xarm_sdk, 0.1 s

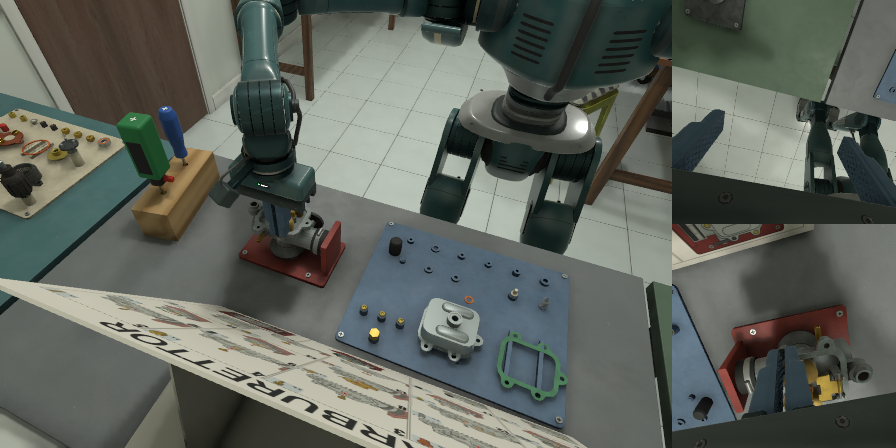R 502 -351 105, 0 0 -100, -1 -100 0, 5. L 331 366 307, 0 0 -100, 0 -100 0, 110. Base. Camera 861 -113 563, -63 -25 -73, -37 93 0
right.set_servo_cartesian([501.8, -351.1, 104.5, 179.7, 0.1, -0.6])
right.set_gripper_position(35)
left.set_servo_cartesian([331.0, 366.1, 307.4, 180.0, 0.0, 0.1])
left.set_gripper_position(850)
base.move(0.0, 0.0, 0.0)

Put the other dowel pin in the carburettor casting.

right.set_servo_cartesian([501.8, -351.1, 101.5, 179.8, 0.1, -0.6])
right.set_gripper_position(0)
left.set_servo_cartesian([331.1, 366.1, 307.4, 180.0, 0.0, 0.1])
